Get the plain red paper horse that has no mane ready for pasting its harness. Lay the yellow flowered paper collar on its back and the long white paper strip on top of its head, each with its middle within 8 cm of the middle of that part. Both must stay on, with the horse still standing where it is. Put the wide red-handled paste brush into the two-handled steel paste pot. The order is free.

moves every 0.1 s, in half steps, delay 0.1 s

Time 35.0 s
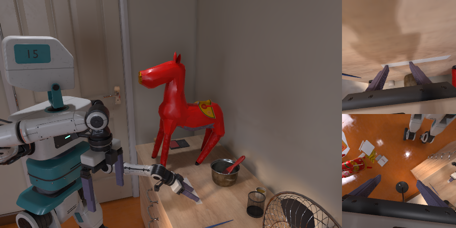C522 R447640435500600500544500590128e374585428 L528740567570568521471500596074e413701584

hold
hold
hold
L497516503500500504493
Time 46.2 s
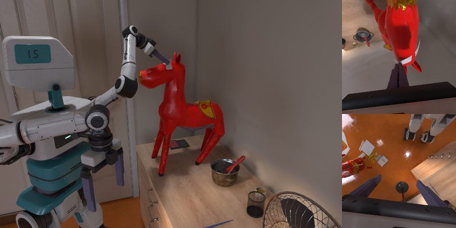C522 R448640435500600500544500590128e374586428 L493575637566562542466475591002e448585554

L500500500502500501500
hold
hold
L500500500500500500527
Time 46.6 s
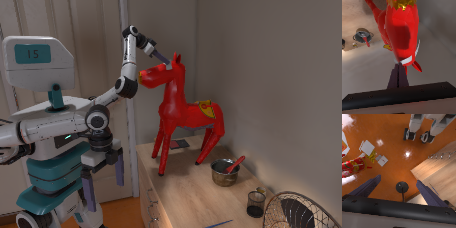C522 R448640435500600500544500590128e374586428 L493575637566562542467474591002e448585554

hold
hold
hold
L500500500500500500509
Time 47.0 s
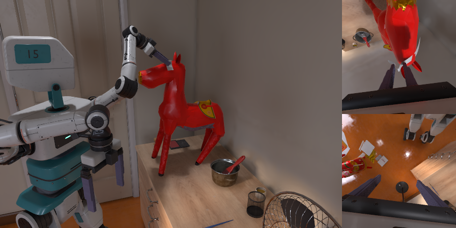C522 R448640435500600500544500590128e374586428 L493575637566562542467474591029e448585554

hold
L500498500500500500512
L500496500
L500496500500500500514
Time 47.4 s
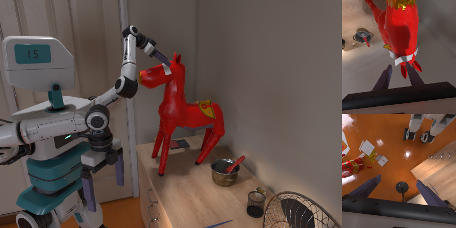C522 R448640435500600500544500590128e374586428 L493575637566562542467474591050e448585554

L498494499
L496488498500500500508
L493484497
L491482496
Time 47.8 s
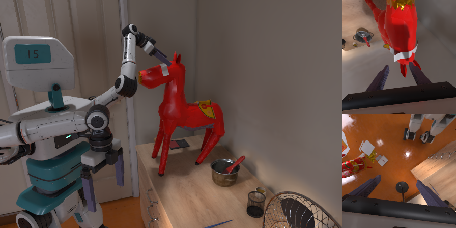C522 R448640435500600500544500590128e374586428 L492573637566562542467474591072e448584554

L484476491
L477466483
L472456475
L474452469
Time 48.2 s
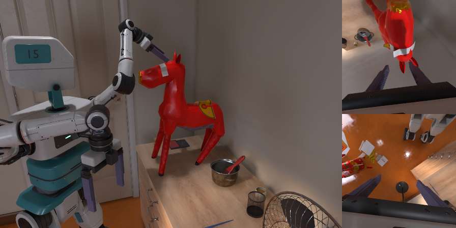C522 R448640435500600500544500590128e374586428 L488567634566562542467474591072e446581555

L490446458
L508440447
L515446450
L513458460
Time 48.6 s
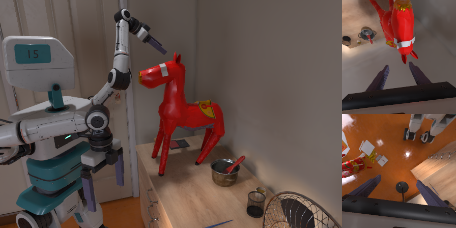C522 R448640435500600500544500590128e374586428 L487554624566562543466474590072e441576555

L508476477
hold
hold
hold
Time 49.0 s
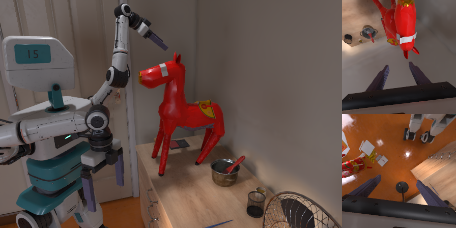C522 R448640435500600500544500590128e374586428 L488550620566562542466474590072e439574556

hold
hold
hold
hold
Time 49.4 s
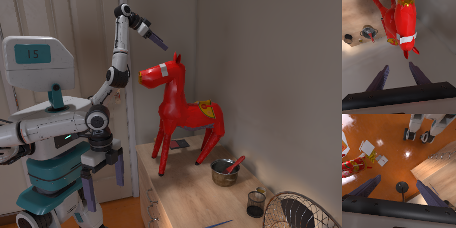C522 R448640435500600500544500590128e374586428 L488550620566562542467474591072e439574556

hold
hold
hold
hold
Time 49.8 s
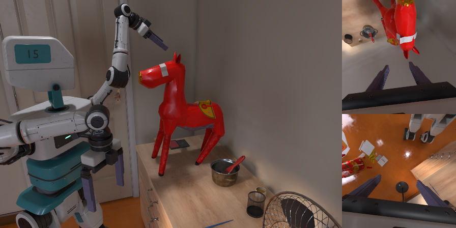C522 R448640435500600500544500590128e374586428 L488550620566562542467474591072e439574556

hold
hold
hold
hold
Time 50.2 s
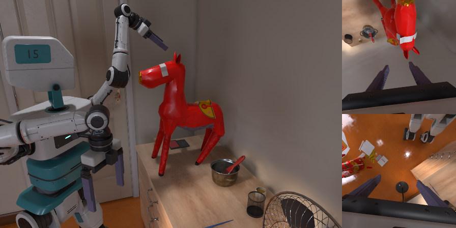C522 R448640435500600500544500590128e374586428 L488550620566562542467474591072e439574556

hold
hold
hold
hold
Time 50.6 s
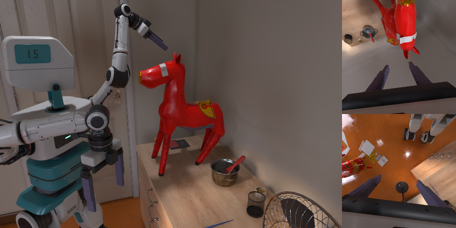C522 R448640435500600500544500590128e374586428 L488550620566562542467474591072e439574556

done
